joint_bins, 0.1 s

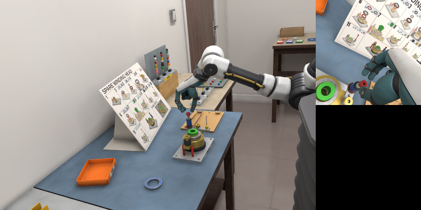R joints 11 26 106 18 -79 16, 492 -368 148, 1 1 -100, 99 -16 1, 20, tips 15 29 124, 24 65 125, 6 64 125, -10 40 66, -21 39 59. Torso joints 440. Base. Camera 249 582 567, 33 -87 -37, -94 -31 -13

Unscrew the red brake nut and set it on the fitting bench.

129 124 126 117 125 137 55 128 128 128 128 128 128 128 128 128 128 128 128 128 128 128 128 128 128 128
